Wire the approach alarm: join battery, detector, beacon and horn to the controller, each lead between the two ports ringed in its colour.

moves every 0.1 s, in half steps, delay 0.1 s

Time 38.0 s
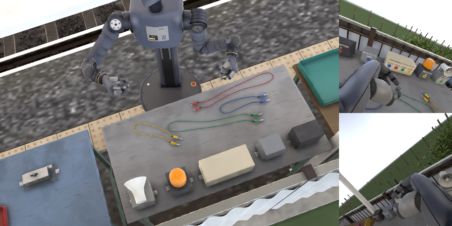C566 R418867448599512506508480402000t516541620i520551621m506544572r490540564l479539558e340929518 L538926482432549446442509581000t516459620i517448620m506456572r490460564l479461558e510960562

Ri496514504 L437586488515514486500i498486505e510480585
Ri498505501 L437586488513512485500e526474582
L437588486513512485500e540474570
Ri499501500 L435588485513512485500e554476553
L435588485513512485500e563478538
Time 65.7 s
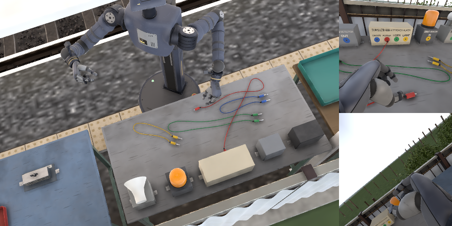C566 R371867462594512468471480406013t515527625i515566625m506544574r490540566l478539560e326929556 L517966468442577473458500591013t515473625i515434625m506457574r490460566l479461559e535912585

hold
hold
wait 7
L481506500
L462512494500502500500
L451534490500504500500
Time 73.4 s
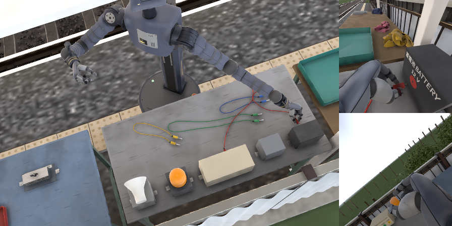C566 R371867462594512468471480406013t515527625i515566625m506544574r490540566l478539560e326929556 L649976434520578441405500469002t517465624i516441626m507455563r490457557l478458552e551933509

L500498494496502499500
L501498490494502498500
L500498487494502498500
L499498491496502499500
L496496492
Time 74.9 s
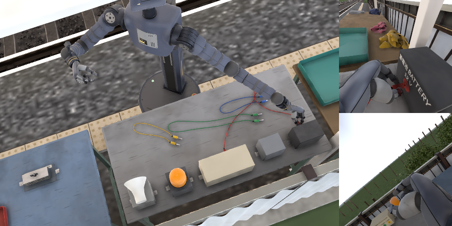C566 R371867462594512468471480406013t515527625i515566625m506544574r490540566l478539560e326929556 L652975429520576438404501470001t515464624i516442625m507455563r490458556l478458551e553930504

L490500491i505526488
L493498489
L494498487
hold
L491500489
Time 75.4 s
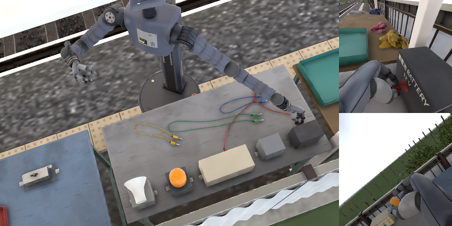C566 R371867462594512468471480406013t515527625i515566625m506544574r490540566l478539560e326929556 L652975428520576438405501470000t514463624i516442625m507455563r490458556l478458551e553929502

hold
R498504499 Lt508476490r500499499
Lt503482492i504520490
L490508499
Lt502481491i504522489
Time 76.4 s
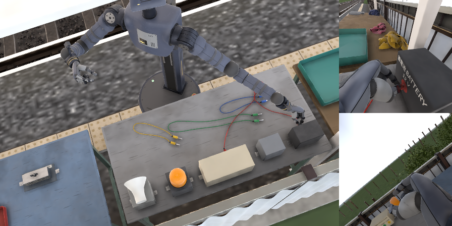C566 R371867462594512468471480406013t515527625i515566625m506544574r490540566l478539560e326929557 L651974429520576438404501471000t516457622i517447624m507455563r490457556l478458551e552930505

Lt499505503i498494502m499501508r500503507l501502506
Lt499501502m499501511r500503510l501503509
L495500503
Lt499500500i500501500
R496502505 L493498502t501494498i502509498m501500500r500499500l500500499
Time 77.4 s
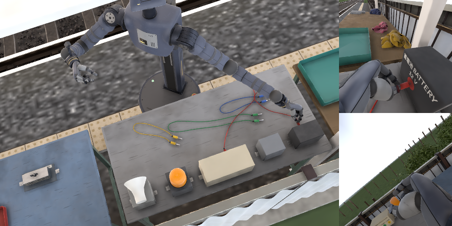C566 R371867462594512468471480406013t515527625i515566625m506544574r490540566l478539560e326929556 L650975432520576438404500470000t515456623i516447624m506456571r490460563l479461557e551933509

L478472567t500516501i499487501l500500502e499510548
L470472591t500516501i498486501m500500502e490518564
L466480603m500500502r500500502e481520570
L468490599l500500501e481514565
L474496580500500500500t500501500e484508548
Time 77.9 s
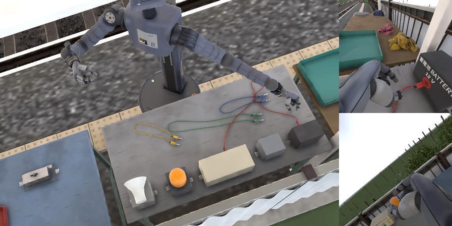C566 R371867462594512468471480406013t515527625i515566625m506544574r490540566l478539560e326929556 L644968451520576438405501470012t515472624i515434625m506456574r490460565l479461559e547939528

L483498560e491502527
L491500533e501498503
Le509496486
hold
hold
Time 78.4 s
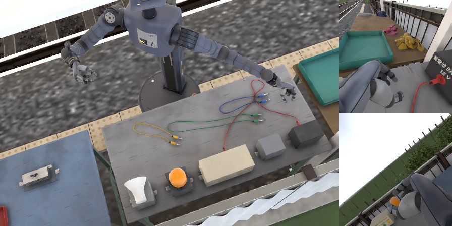C566 R371867462594512468471480406013t515527625i515566625m506544574r490540566l478539560e326929556 L641967464520576438405501470014t515473624i515433625m506456575r490460566l479461559e543941540

L497500503
hold
L491496495
L483486480498502499500
L471474459498506499500
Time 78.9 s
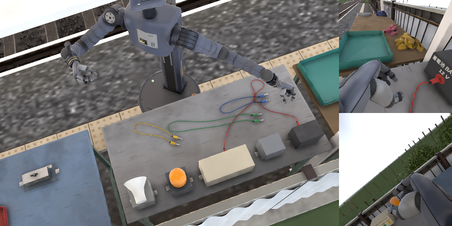C566 R372867462594512468471480406013t515527625i515566625m506544574r490540566l478539560e326929556 L640967462520576438405501470014t515473624i515433625m506456575r490460566l479461559e542941539

L460462443498512499500
L451454429498514499500
L448450426496514501500e522488452
L447450424496514501500e524486451
L449450424496514499500e524484447
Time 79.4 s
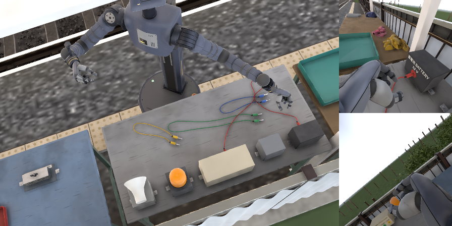C566 R371867462594512468471480406013t515527625i515566625m506544574r490540566l478539560e326929556 L628956444513574435402500481014t515473624i515433625m506456575r490460566l479461559e543942534

L448452426498514499500
L448450426497516501500
L450452427496516501500
L450452427496516501500
L455458437497514501500e525474443
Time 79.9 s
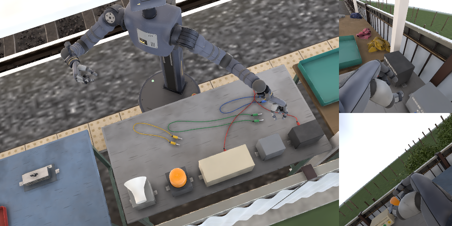C566 R371867462594512468471480406013t515527625i515566625m506544574r490540566l478539560e326929556 L616944425505573432400500493014t515473624i515433625m506456575r490460566l479461559e547939524

L465466453497512501500e524474453
L480480472497508501500
L490490491
hold
hold
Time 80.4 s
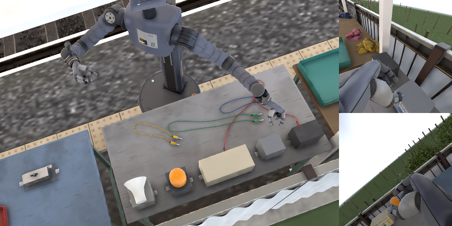C566 R372867462594512468471480406013t515527625i515566625m506544574r490540566l478539560e326929556 L609936414499572430400500501014t515473624i515433625m506456575r490460566l479461559e550936517

hold
B502500504
B509500516
B519501532
L500504500 B528501548
R499506491 L501506498 B534502557
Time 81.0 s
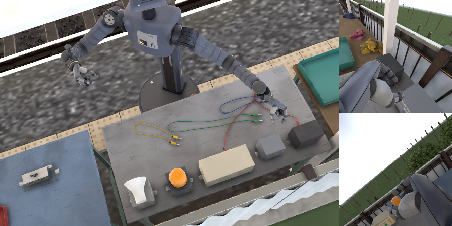C566 R375867456595512473476480405013t515527625i515566625m506544574r490540566l478539560e324929547 L614936419502571430400500496014t515473624i515433625m506456575r490460566l479461559e551936519

L501504498 B538502564
B539502568
B537502566
B533502561
B527501548
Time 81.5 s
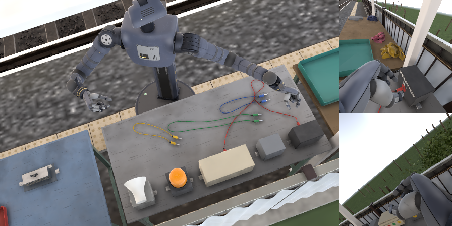C566 R394867424599512493496480402013t515527625i515566625m506544574r490540566l478539560e326929499 L635937438517572433403500476014t515473624i515433625m506456575r490460566l479461559e552936525

B519501531
L519518500 B509500514
R508498509 L506508502500500500500
hold
hold
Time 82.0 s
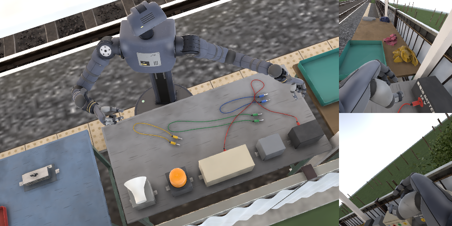C566 R410867408599513507509481402013t515527625i515566625m506544574r490540566l478539560e331928477 L647938454525572435407499463014t515473624i515433625m506456575r490460566l479461559e553935528

hold
hold
hold
hold
L496496505
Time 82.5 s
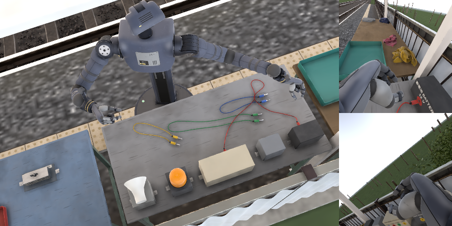C566 R407867409599512506508480402013t515527625i515566625m506544574r490540566l478539560e331928478 L645937454525572435407500464014t515473624i515433625m506456575r490460566l479461559e553935527

hold
hold
hold
hold
hold
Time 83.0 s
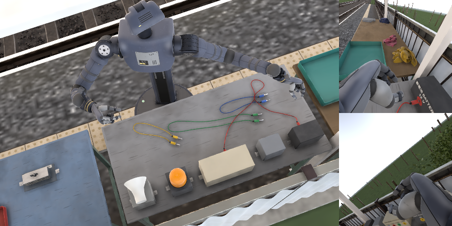C566 R407867409599512506508480402013t515527625i515566625m506544574r490540566l478539560e331928478 L645936454525572435407500464014t515473624i515433625m506456575r490460566l479461559e553935527

hold
hold
R501502503
hold
L499502504
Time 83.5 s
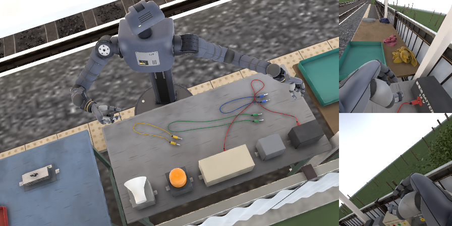C566 R407867409599512506508480402013t515527625i515566625m506544574r490540566l478539560e331928478 L645936454525572435407500464014t515473624i515433625m506456575r490460566l479461559e553935527

hold
hold
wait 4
L501502503
hold
L502500501
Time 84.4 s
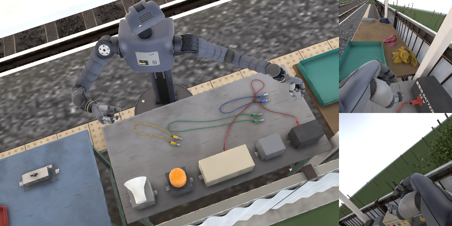C566 R407867409599512506508480402013t515527625i515566625m506544574r490540566l478539560e331929478 L645936454525572435407500464014t515473624i515433625m506456575r490460566l479461559e553935527

hold
hold
hold
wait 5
L505506485
L512512462500502500500
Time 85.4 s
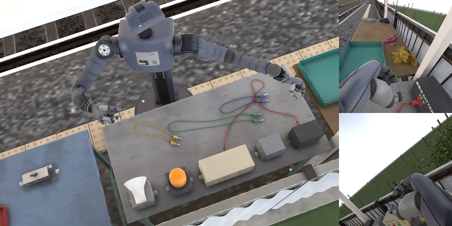C566 R407867409599512506508480402013t515527625i515566625m506544574r490540566l478539560e331929478 L646936454525572435407500464014t515473624i515433625m506456575r490460566l479461559e554935527

L519530441500504500500
L522550433500504500500
L520570437500504500500
L518580445500506500500e508494450
L514590456500506500500e503498453
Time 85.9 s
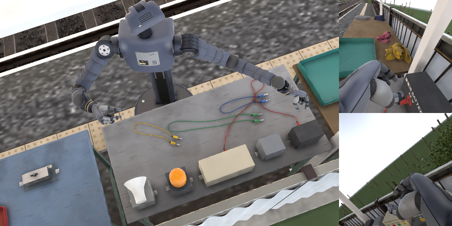C566 R407867409599512506508480402013t515527625i515566625m506544574r490540566l478539560e331928478 L651948438523572435406500467014t515473624i515433625m506456575r490460566l479461559e557933517

L511596466500504500500e497500451
L507598471500504500500
L506594477498504499500
L505582485
L503568490
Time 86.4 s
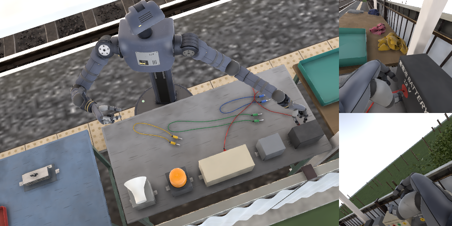C566 R407867409599512506508480402013t515527625i515566625m506544574r490540566l478539560e331928478 L653973429520572433404500471014t515473624i515433625m506456575r490460566l479461559e557933506

L499550496
L498540499t500499501
L500530500
L499522502t500499500
L499512504
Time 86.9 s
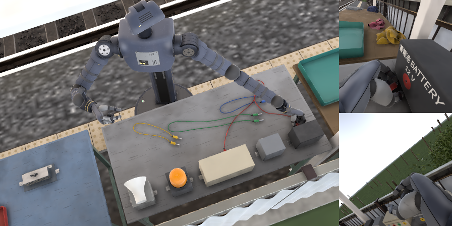C566 R407867409599512506508480402013t515527625i515566625m506544574r490540566l478539560e331928478 L654984427520572433404500471014t515473625i515433625m506456575r490460566l479461559e556933498

hold
hold
Lt499494499i500504499m500500499
L499504504t500486497i502513497m500500497r500500497l500499498
L497492503503494503500t501478493i503520493l501500497
L497476503506488502500i503517494m500500497r500500497l501500497
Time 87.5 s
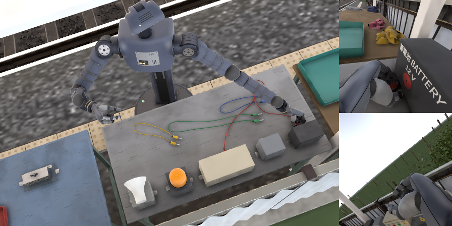C566 R407867409599512506508480402013t515527625i515566625m506544574r490540566l478539560e331928478 L654985427520571433404500471010t516471624i515434625m506456574r490460566l479461559e556932498

L498468506508480502500t499512503i498490503m500500502r500500502l500500502
L499472508511474506500t499516504m500500502r500500502l500500502
L500484506509478505500t499514503i498488503
L499498504504490501500m500500501r500500501l500500501
L499504504
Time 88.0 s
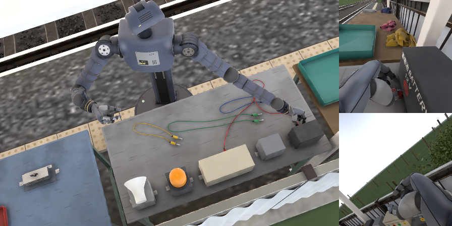C566 R407867409599512506508480402013t515527625i515566625m506544574r490540566l478539560e331928478 L654979428528577443411499455011t515472624i515434625m506456573r490460565l479461559e554934494

hold
hold
hold
L493484515
L488466530
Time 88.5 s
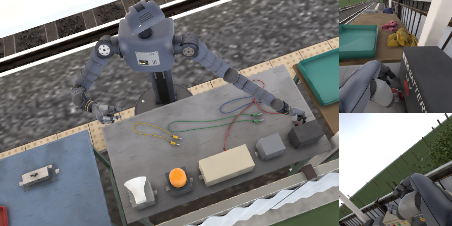C566 R407867409599512506508480402013t515527625i515566625m506544574r490540566l478539560e331928478 L654979428529577443411500455013t515473624i515434625m506456574r490460566l479461560e554934494

L480448548498498499500
L473444558496494499500
L465476550493488496500
L466516533489484494500
L480540510491486495500
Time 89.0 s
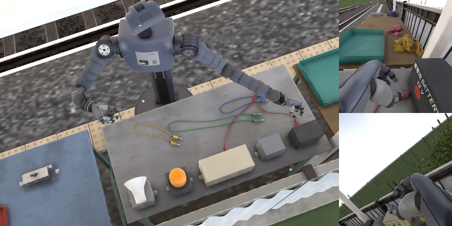C566 R407867410599512506508480402013t515527625i515566625m506544574r490540566l478539560e331928478 L649968439533575443413500450013t515473624i515434625m506456574r490460566l479461560e548941507

L497544495
L502530492
hold
hold
hold
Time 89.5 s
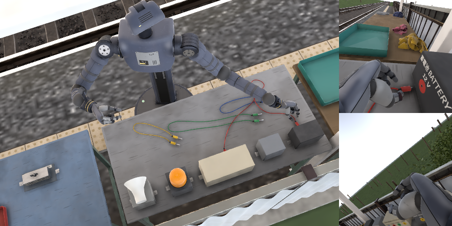C566 R407867409599512506508480402013t515527625i515566625m506544574r490540566l478539560e331928478 L647976439538572442416500445013t515473624i515434625m506456574r490460566l479461560e544945505

hold
hold
hold
hold
hold
hold
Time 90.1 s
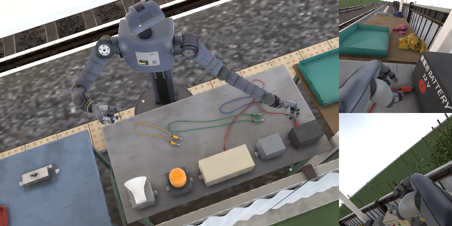C566 R407867409599512506508480402013t515527625i515566625m506544574r490540566l478539560e331928478 L647976439538572442416500445013t515473624i515434625m506456574r490460566l479461560e544945505

L512502489500504500500
L523506476498510499500
L525518475498516499500
L519530481500518500500
L511532491
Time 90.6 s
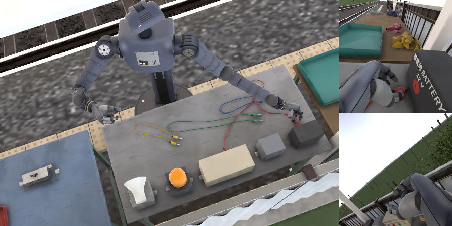C566 R407867409599512506508480402013t515527625i515566625m506544574r490540566l478539560e331928478 L651978434533572439412500453013t515473624i515434625m506456574r490460566l479461560e548941502

L505530497500504500500
L500526500
L499520502
hold
L499506504
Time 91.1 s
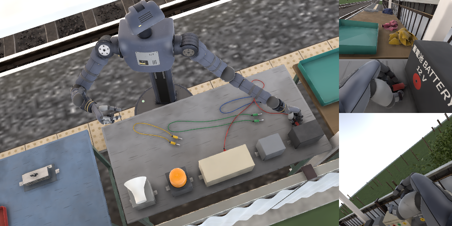C566 R407867409599512506508480402013t515527625i515566625m506544574r490540566l478539560e331928478 L652985433531572438410500456013t516473624i515434625m506456574r490460566l479461560e549939500

hold
Lt498500501i499500501
hold
hold
L498506506t498500500
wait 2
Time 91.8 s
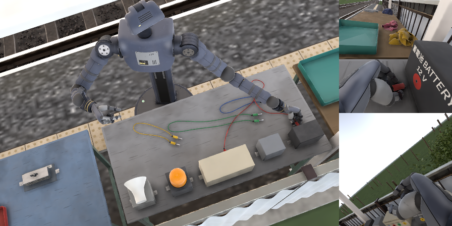C566 R407867409599512506508480402013t515527625i515566625m506544574r490540566l478539560e331928478 L652985433531572437410500456012t516472625i515434626m506456574r490460566l479461560e549939500

Lt497500500i499499500
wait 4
L498504508t497501499i500499499
L494494519
L489480532e495510534
L483456547500504500500t499501500e497510560
L479442552500510500500t502500500
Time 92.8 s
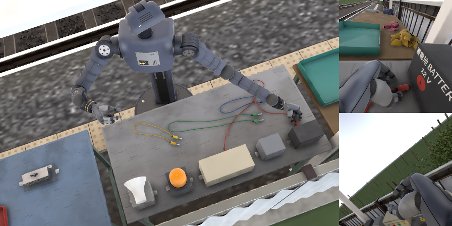C566 R407867409599512506508480402013t515527625i515566625m506544574r490540566l478539560e331929478 L651982437531572438410500456013t513473624i515434625m506456574r490460566l479461560e549941504

L485450527502516501500i500500501
L496470494502520501500
L506494470501516503500
L509514465
L510516470500502500500
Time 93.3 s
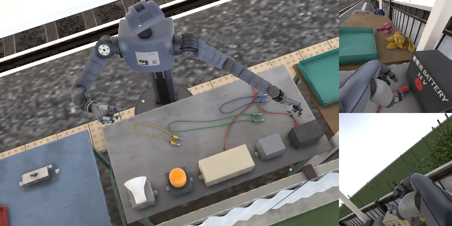C566 R407867409599512506508480402013t515527625i515566625m506544574r490540566l478539560e331928478 L649973438522573435405500468013t515473624i515433626m506456574r490460566l479461560e551939516

L507512479
L501506490
hold
L499502502
hold
hold
